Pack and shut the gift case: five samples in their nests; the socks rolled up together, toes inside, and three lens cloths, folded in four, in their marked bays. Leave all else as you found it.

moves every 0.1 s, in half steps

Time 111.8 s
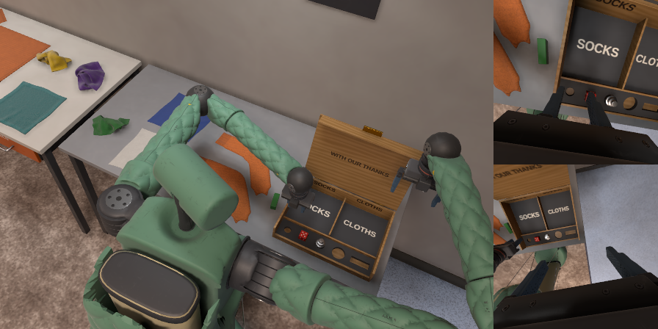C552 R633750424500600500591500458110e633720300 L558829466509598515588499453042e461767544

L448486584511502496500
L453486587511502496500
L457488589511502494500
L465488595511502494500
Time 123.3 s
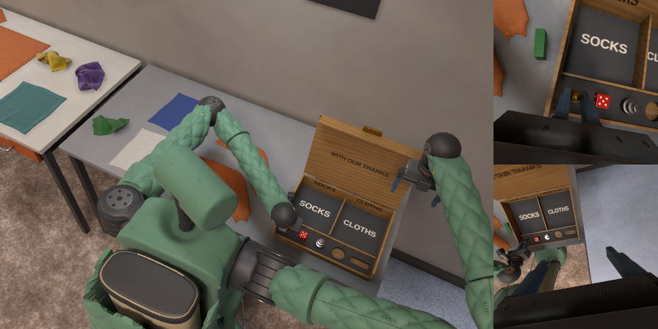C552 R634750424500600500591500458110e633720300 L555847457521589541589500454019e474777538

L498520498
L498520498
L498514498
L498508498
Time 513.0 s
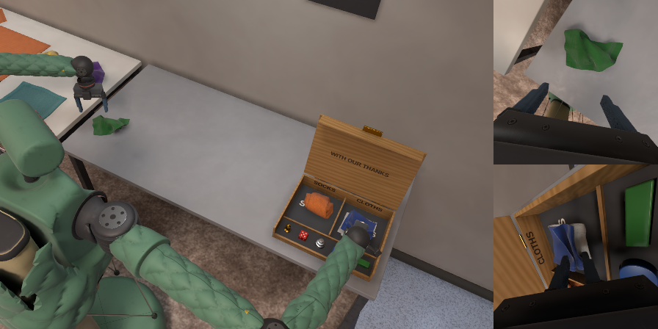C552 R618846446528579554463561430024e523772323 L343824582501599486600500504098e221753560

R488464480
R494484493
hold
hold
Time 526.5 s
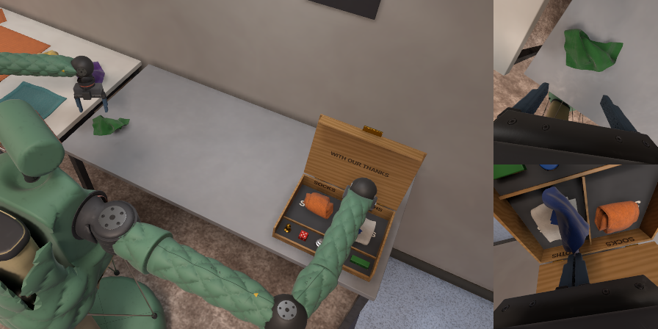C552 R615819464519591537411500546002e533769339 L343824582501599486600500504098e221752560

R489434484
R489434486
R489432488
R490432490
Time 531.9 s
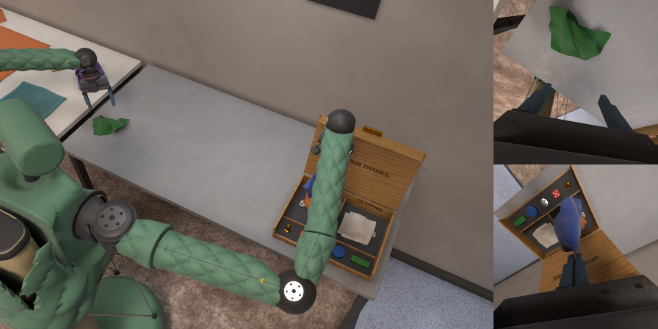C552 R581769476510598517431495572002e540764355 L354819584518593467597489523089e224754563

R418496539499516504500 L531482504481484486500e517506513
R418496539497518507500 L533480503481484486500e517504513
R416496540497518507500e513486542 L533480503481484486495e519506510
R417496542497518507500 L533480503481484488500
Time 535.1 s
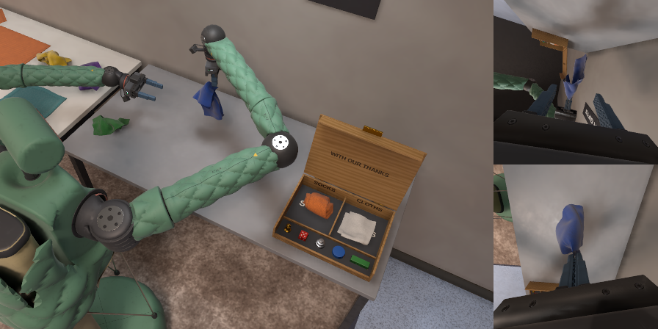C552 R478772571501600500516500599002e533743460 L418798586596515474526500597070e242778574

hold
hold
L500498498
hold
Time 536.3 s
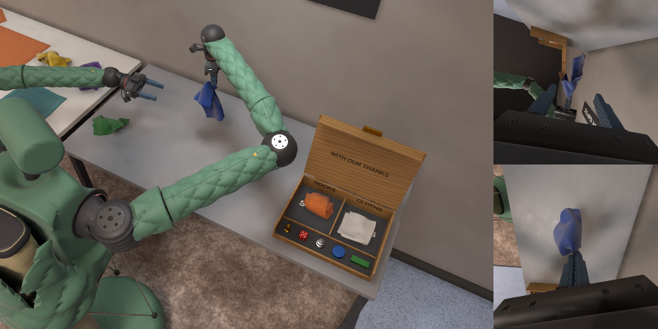C552 R478772572500600500517500599002e533743461 L418798586596514475525500597070e242779574

hold
hold
hold
hold
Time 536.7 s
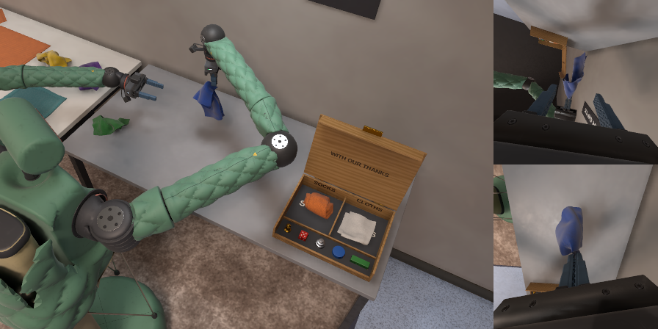C552 R478772572500600500517500599002e533743461 L418798586596514475525500597070e242779574

hold
hold
hold
hold
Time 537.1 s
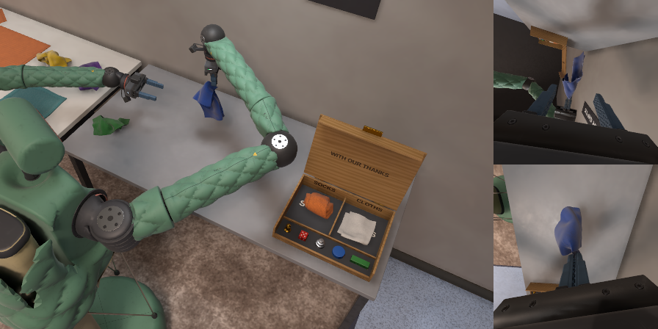C552 R478772572500600500517500599002e533743461 L418798586596514475525500597070e242779574

hold
hold
hold
hold
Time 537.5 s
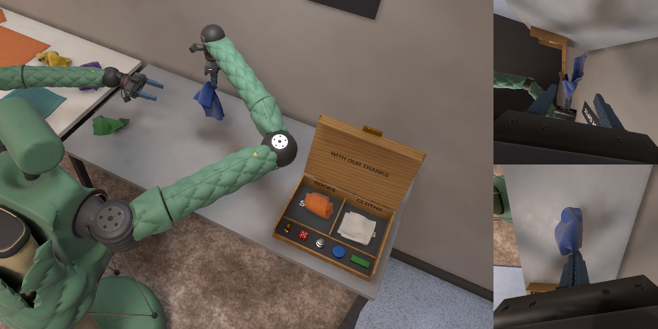C552 R478772572500600500517500599002e533743461 L418798586596514475525500597070e242779574

hold
hold
hold
hold
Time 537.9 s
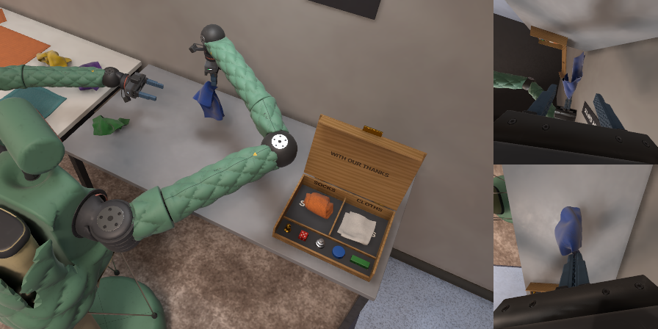C552 R478772572500600500517500599002e533743461 L418798586596514475525500597070e242779574

hold
hold
hold
hold
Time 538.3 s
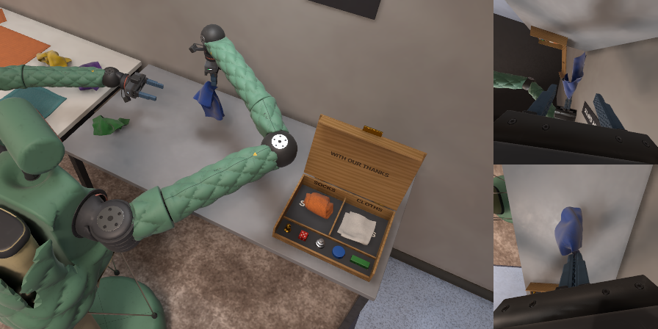C552 R478772572500600500517500599002e533743461 L418798586596514475525500597070e242779574

hold
R500498498500494500500 L502498498
R500498498500486500500 L504498497
R501498496500478500500 L508498498
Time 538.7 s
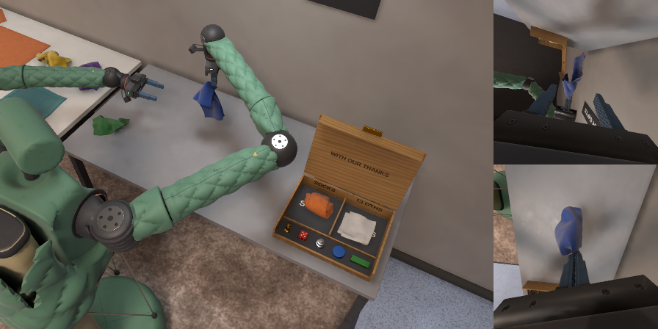C552 R478772572500600500512500599002e533744461 L418798586596514475525500597070e242779574

R501496496500472500500 L510500498500502500497
R500496498500466502500 L512500498
R500496498500462502500 L512500498500500498500
R500498498500462500500 L512500498
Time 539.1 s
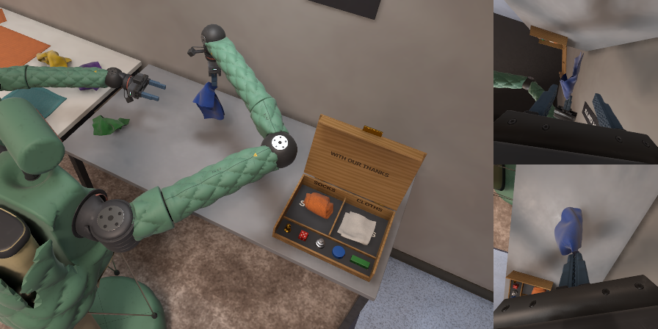C552 R478772572500600500485500599002e533745461 L421799586596513474526501597067e244780575

R499496496502462500500 L511500496
R499496496502460500500 L511498496502502500500
R501496496500460500500 L511500496
R500498498500462500500 L512500498
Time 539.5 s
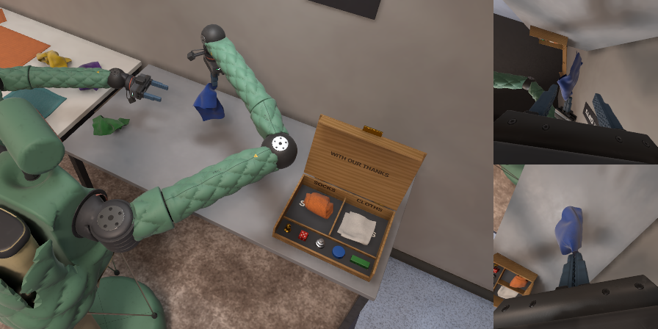C552 R478772571500600500458500591002e533746461 L423799586596513474527500596067e247781576

R500498498500462500500 L512500498500500498497
R500498498500462500500 L512500498
R500496498500462500500 L511502496
R500496498500462500500e496504509 L512500498
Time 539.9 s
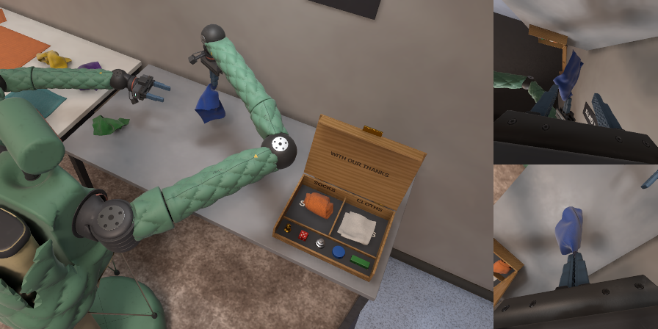C552 R478772572500600500435500576002e533747462 L426800586596512473527500596064e249783576

R499498496500460500500 L510500498500502500500e524506509
R499498496500460500500 L510500498e520506508
R499496496500462500500 L512500498500500500497e522512508
R500496498500462500500e496500509 L511502496500500498500e522514508
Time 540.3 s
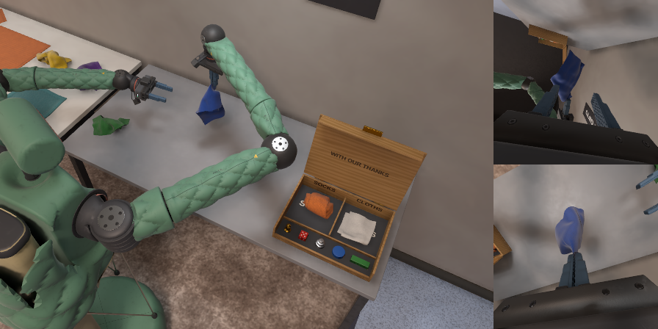C552 R478772571500600500416500555002e533747462 L428801586595512473527500596061e251783577

R500496498500462500500e495480503 L511500496e522514508
R500496498500462500500 L510498498e524514507
R499496496502462500500 L512500498
R499498496500460500500 L512500498
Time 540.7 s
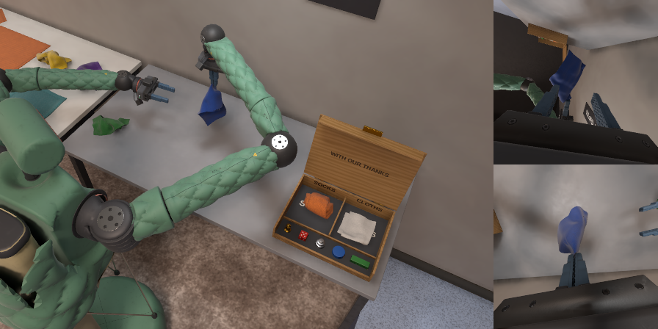C552 R478772571500600500404500529002e533744461 L431801586595511472528500596061e254784578

R500498498500460502500 L512500498500502500497
R500498498500462502500e495506513 L510500498
R500498498500462500500 L512500498
R499496496500462500500 L511500496500500498500
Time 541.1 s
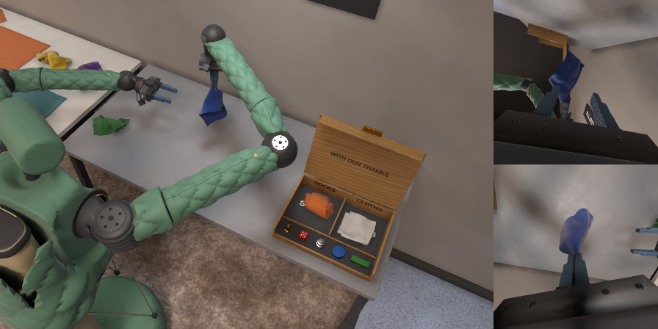C552 R478772572500600500400500502002e533745461 L433802586595511472529500596058e256785579

R497496496500460500500 L511500496
R500496498500462500500 L510502498
R500496498500462500500 L510500498500500500497
R500498498500462500500 L510500498
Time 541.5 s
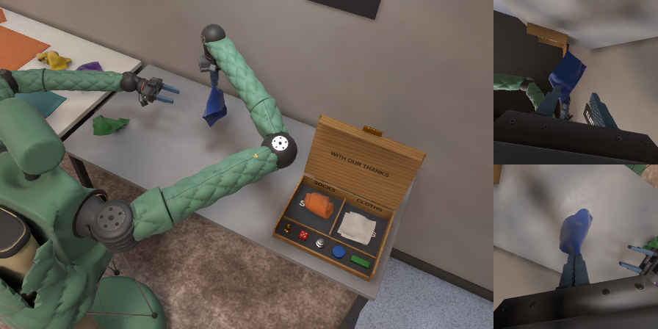C552 R478772572500600499403500477002e533746462 L435803586595510471529500596055e258786580

R500498498502462500500 L512500498
R500496498502462500500 L512500498500502498500
R499496496500462500500 L511500496
R497498496500460500500 L510500498
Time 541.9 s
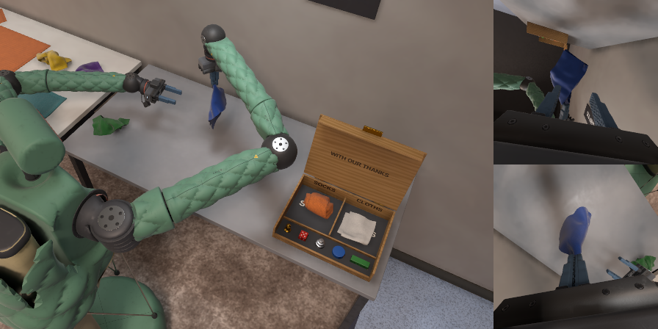C552 R478772572500600500413500451002e533747462 L438804586595509470530500595055e261788580

R498498498500460500500e493504516 L510500498500500500497
R500496498500462500500 L510500498
R500496498500462500500 L509500496
R499498496500460500500e496502509 L510500498
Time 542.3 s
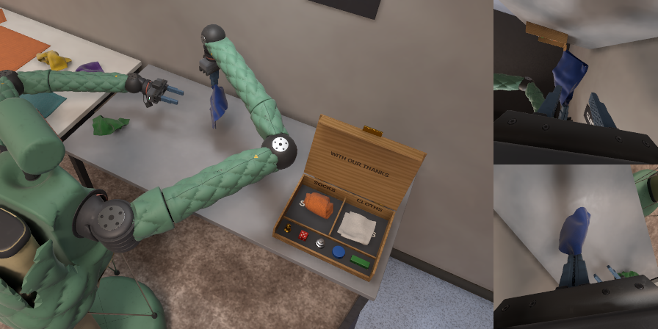C552 R478772572500600500430500429002e533747462 L440804586595509470530501595052e263788581

R497498496500460500500e493478506 L512500498502502498500
R500496498500464500500 L512500498
R500496498500468500500 L507500496
R500498498500476500500 L506500499500500500497
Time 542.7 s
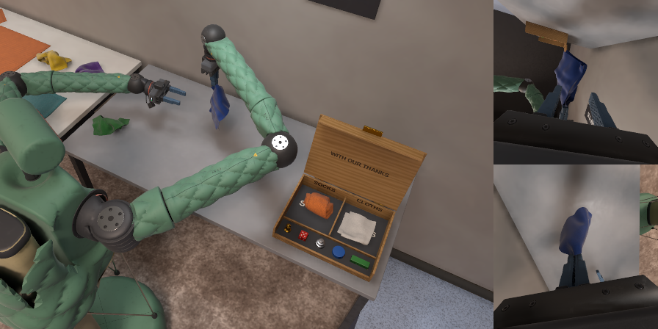C552 R478772572500600500453500412002e533744461 L442805585595509469531500595052e265790581

R498496498500484500500 L504500499500500500497
R498496498500492500500
R497496496500496500500 L500496498500500500497
hold
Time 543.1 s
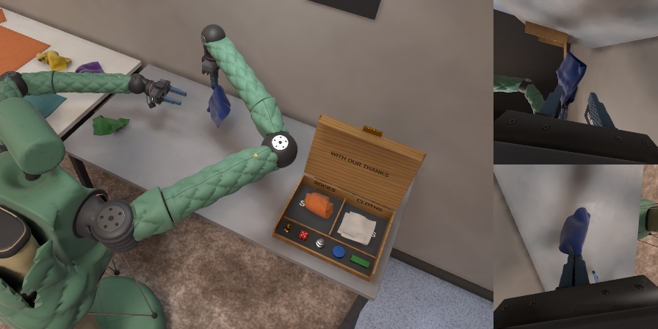C552 R478772571500600500458500409002e533745461 L443805586595509469531500595049e266790582

hold
hold
hold
hold
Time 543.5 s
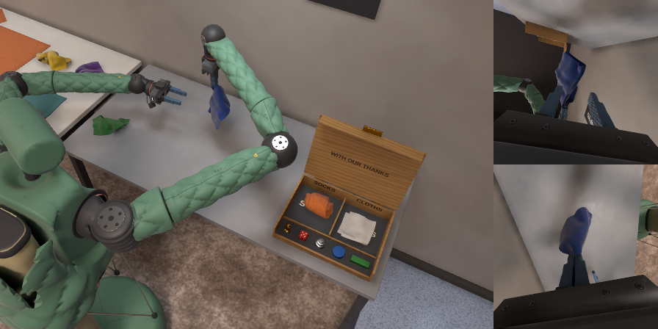C552 R478772571500600500458500409002e533745461 L443805586595509469531500595049e266790582

hold
R496496499
hold
hold
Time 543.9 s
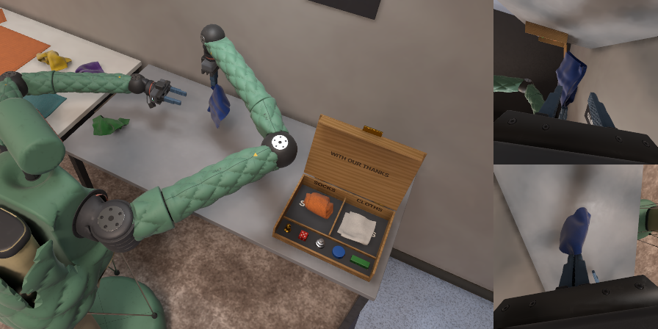C552 R478772572500600500458500409002e533745461 L443805586595509469531500595049e266790582

hold
hold
hold
hold
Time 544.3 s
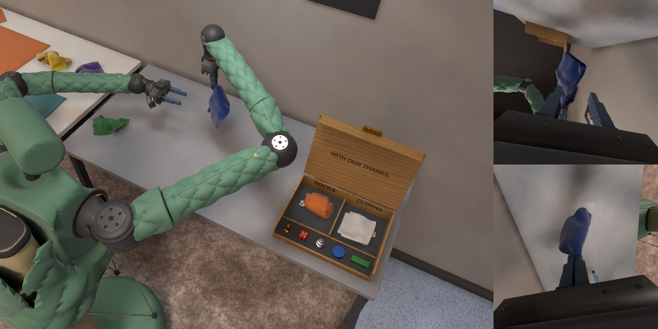C552 R478772572500600500458500409002e533745461 L443805586595509469531500595049e266790582

hold
hold
hold
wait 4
L505500495500496500497
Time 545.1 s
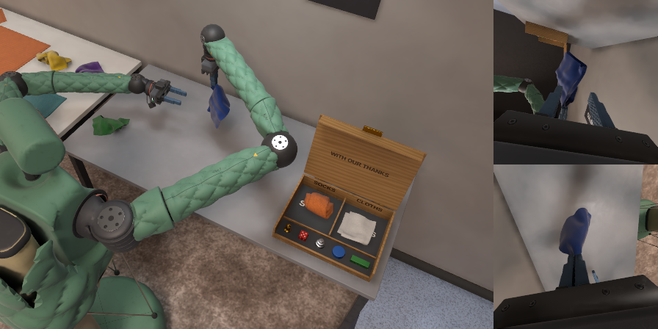C552 R478772572500600500458500409002e533745461 L443805586595509469531500595049e266790582

L512504491500494500500
L522510487500490498500
L530514486500486498478
L537518482500482498500
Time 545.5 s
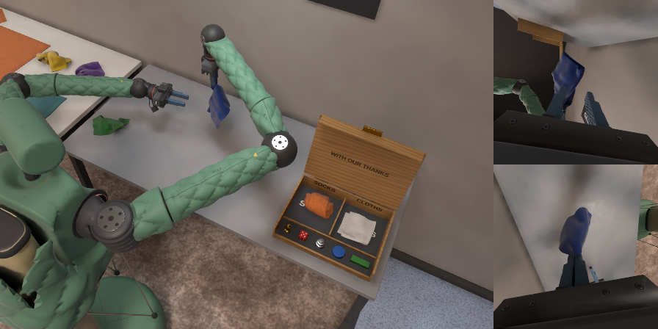C552 R478772572500600500458500409002e533745461 L447807584597508476524500597025e269793582

L539518482500480498494
L541516483500482498500
L540510488500488500500
L537506490
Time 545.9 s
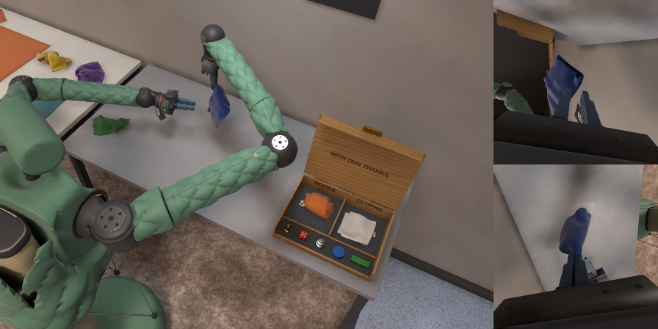C552 R478772572500600500458500409002e533745461 L456811581599507487513500599019e276796583

L533502493
L527502492
L523498493
L515498495
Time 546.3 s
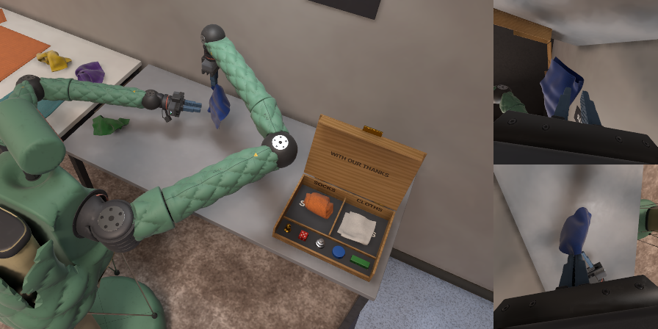C552 R478772572500600500458500409002e533745461 L463812580599507488512500599019e282796584

L510496498
hold
hold
hold
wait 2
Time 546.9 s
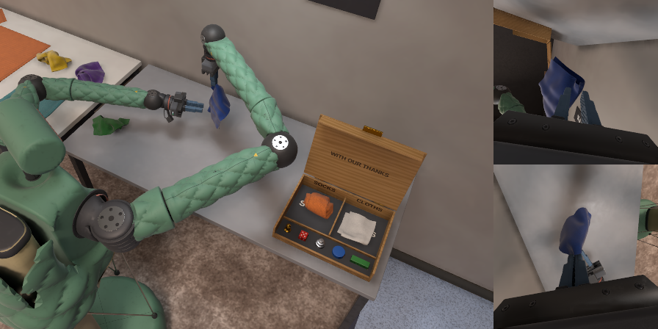C552 R478772571500600500458500409002e533745461 L464812579599507488512500599019e284796584

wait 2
L500496498
L504496497
L510498498
L516498497
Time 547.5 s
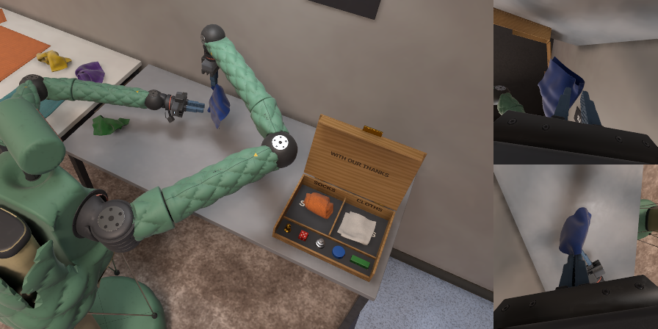C552 R478772571500600500458500409002e533745461 L466812579599507488512500599019e285796584

L518498496
L516496497
L511496496
L511496496
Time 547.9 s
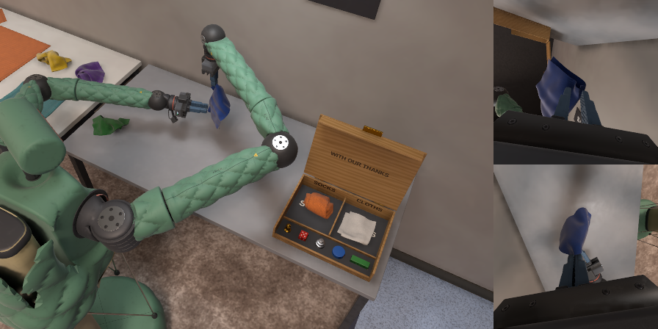C552 R478772572500600500458500409002e533745461 L469812579599507488512500599019e288796585

L509496496
L508496498
L504498499
hold
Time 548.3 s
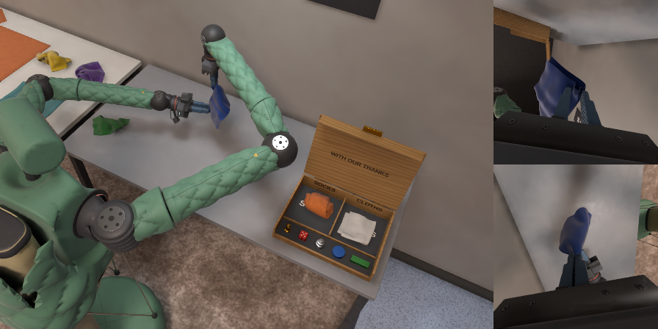C552 R478772571500600500458500409002e533745461 L471813579599507488512500599019e291796585

L500496498
hold
hold
hold
L498496498500500498480
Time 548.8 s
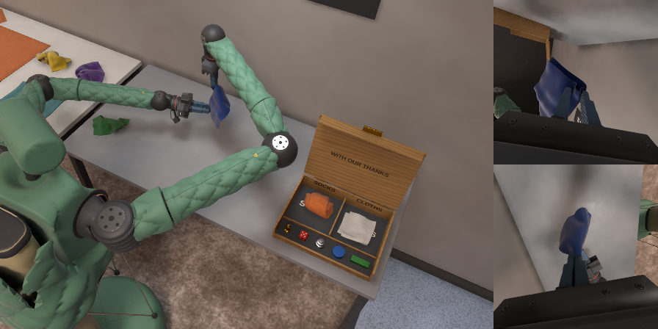C552 R478772571500600500458500409002e533745461 L471812579599507488512500599019e291796585

hold
hold
hold
hold
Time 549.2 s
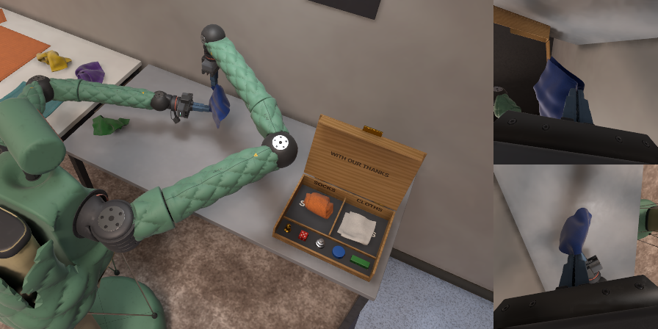C552 R478772571500600500458500409002e533745461 L472812579599506488512500599002e291797585

hold
hold
hold
hold
hold
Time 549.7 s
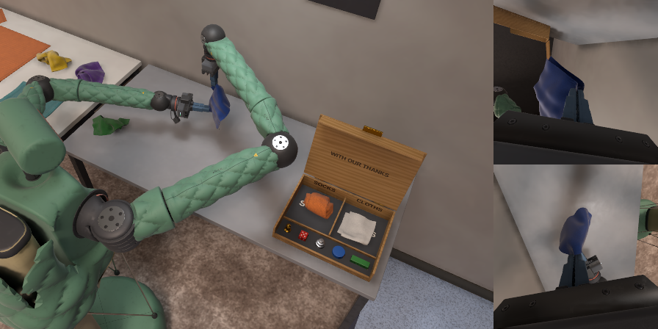C552 R478772571500600500458500409002e533745461 L472812579599506488512500599002e291797585

R498498498500506500500 L494498499500500502500
R498498498500514500500 L492498500501500506500
R498500498500522500500e496500509 L490498500502500508500
R498500498500530500500 L488498502504500509500
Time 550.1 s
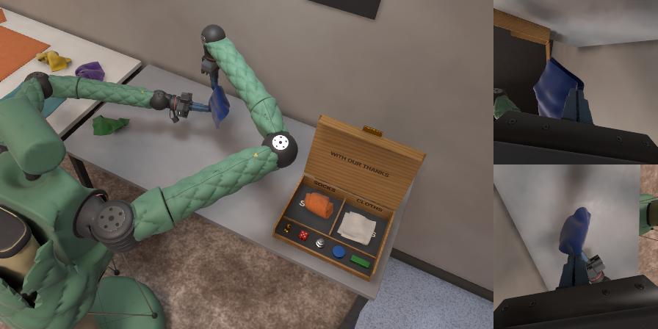C552 R478772572500600500450500414002e533744461 L471813579599510488512500599002e290792586

R498502498500536500500 L486498503502502512500
R496504499500538500500 L486498503503502514500
R496504501500538500500 L486500503503500514500
R498502500500540498500 L484500503503500514500
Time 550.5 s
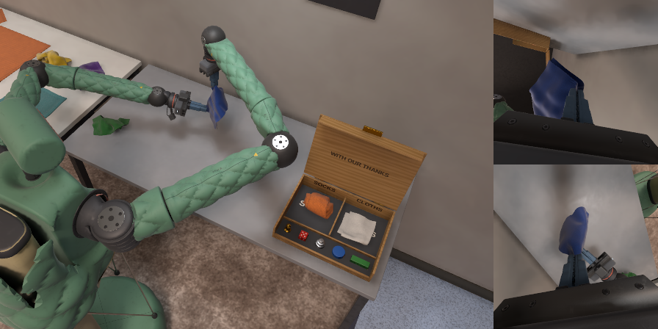C552 R478774572499600500429499430002e533744461 L468813580597519488513499599002e290778588

R498502500502540498500 L484500503502502512500
R498504498502540500500 L484498503503502514500
R498506498500538500500e496502509 L482500502503502514500
R498506498500538500500 L482498502503502514500
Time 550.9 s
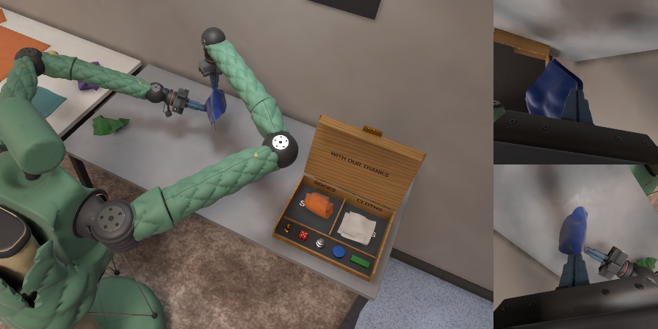C552 R478775572500600500413500450002e533743460 L466814581596526487513499599002e291763588

R498506500500540500500 L480502502504502518500
R498506500500540500500 L480502504504500520500
R498508500500540500500 L481500506504500522500
R498510500500540500500 L480502504504502522500
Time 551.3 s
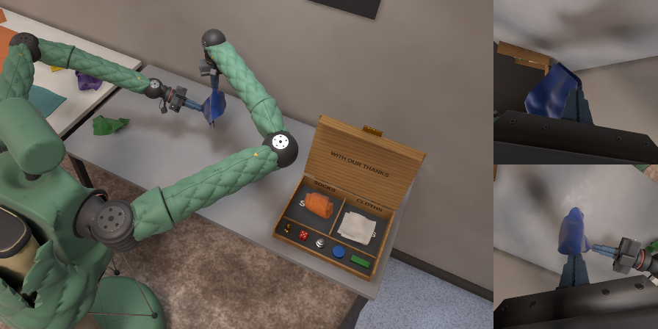C552 R478777572500600500402500480002e533743460 L462815582591540487515498599002e294744586

R498510500500538500500 L478500504504502522500
R498512500500538500500 L476502505504502522500
R498514500500538500500 L477502507504502522500
R498516500500540500500e495504513 L475502505504502522500
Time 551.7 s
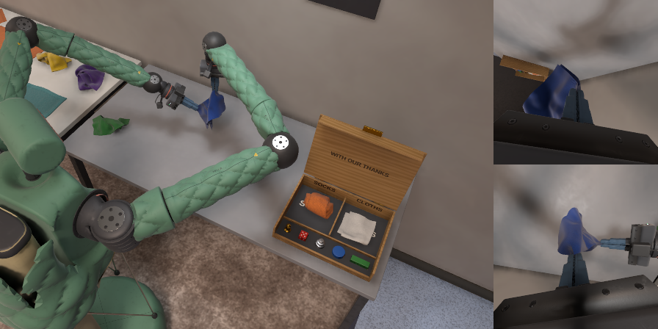C552 R478780573500600500400500508002e534744460 L457816583584553487516498599002e300725582

R498516500500540498500 L475502505504502522500e547424472
R496516503500540498500 L475502505504502522500e553426469
R496520503500540500500 L475502507505502524500e560430465
R498522502500540500500 L475504505505502525500e564432462
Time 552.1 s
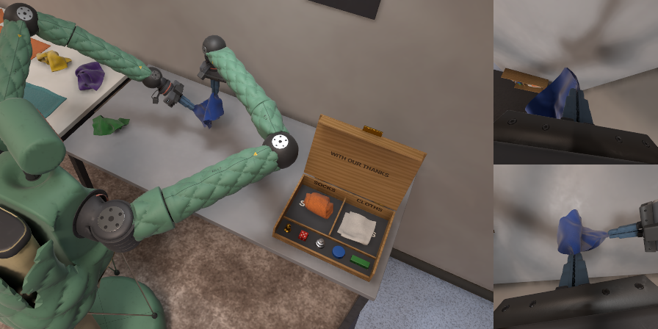C552 R478785573500600499407500536002e534744460 L453817584574566488518497598002e308708574

R500524502502540500500 L473504506506502527500e569436459
R498522502502538500500 L473504506506502527500e569442459
R498524502500538500500 L471502506506502527500e568452462
R498526502500540500500 L471502506506502527500e559466469
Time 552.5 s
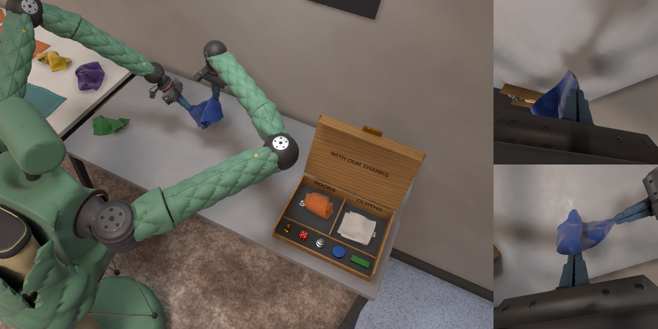C552 R479790574500600500418500558002e534746460 L448818586562578489520497598002e320692564

R498530502500540500500 L471504508506502527500e543486483
R497530505500538500500 L471504508506502527500e533500493
R497532505500540500500 L471504508506502527500e528506498
R499532504500540498500 L471502506505502525500e529508500
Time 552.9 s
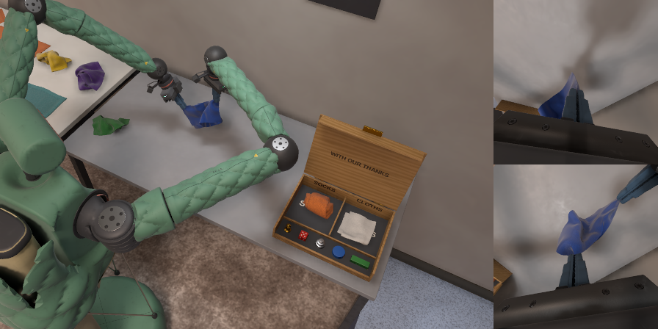C552 R479798575500600500441500581002e534748461 L442820588543590492522498598002e325687560

R500532502500540498500 L475502505505502524500e529510500
R500534502500538500500 L476500505504500522500e527512503
R501536504500540500500 L476502505504502522500e524516505
R499534504500540500500 L476500505504502520500e524516507
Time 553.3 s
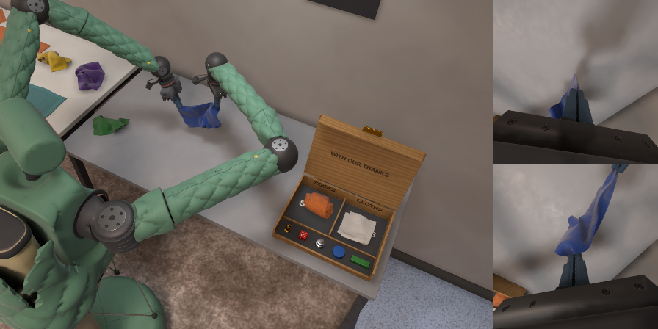C552 R480805576500600500466500594002e534751461 L437821589528596495523498597002e329686558

R497536505500540500500 L475502505504502520500e524518507
R499538504500538500500 L476502505504502520500e526518507
R501540504500540500500 L476502505504502520500e528520508
R501538504502538500500 L478500504504502520500e528520508
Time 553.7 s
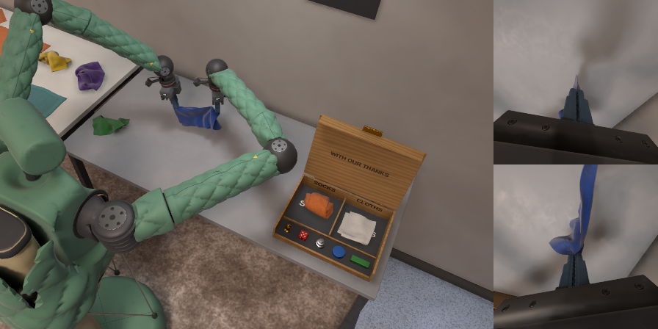C552 R480814577500600499495500600002e534754463 L433822591514599497525499597002e332686557

R501536504502536500500 L478500504504500520500e526520509
R499532504500534500500 L480502504504502518500e526522509
R498524502500526498500 L484500503503502514500e519524512
R498516500500518498500 L488500500502500508500e510528518
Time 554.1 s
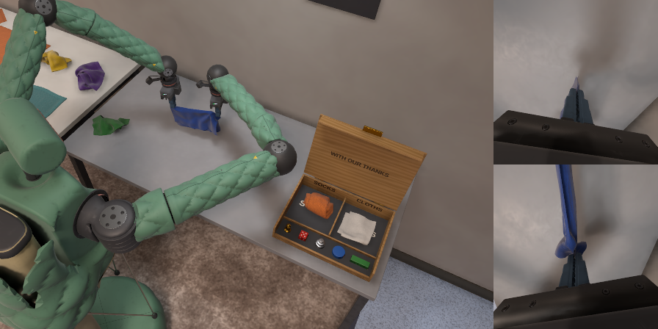C552 R481821578500600500518500598002e534756464 L429822592502600500526500597002e335686556

L490498500501500504500
hold
R500496498
hold
